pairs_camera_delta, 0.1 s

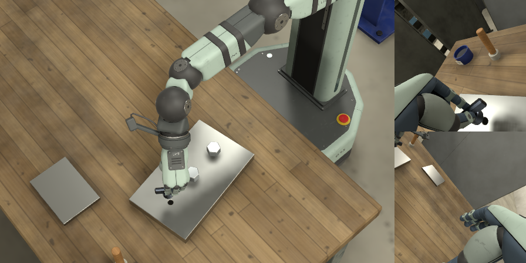R -104 -388 1458, 3 51 86, -76 57 -31, 81, tips 13 -10 103, 18 89 104, 3 90 105, -11 90 102. L -63 123 1399, -11 54 84, -17 -84 52, 0, tips 13 -29 104, 14 -44 106, 6 -38 52, -9 -37 46. Camera 1353, -3 -51 -86

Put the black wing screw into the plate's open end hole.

R: position x=+0 y=+0 z=+0 rotation rx=+0.0 ry=+0.0 rz=+0.1 | L: position x=+2 y=+9 z=+9 thumb thumb_x=+2 thumb_y=-12 thumb_z=-4 index index_x=+3 index_y=+12 index_z=-5 middle middle_x=+0 middle_y=+0 middle_z=+0 ring ring_x=+0 ring_y=+0 ring_z=+0
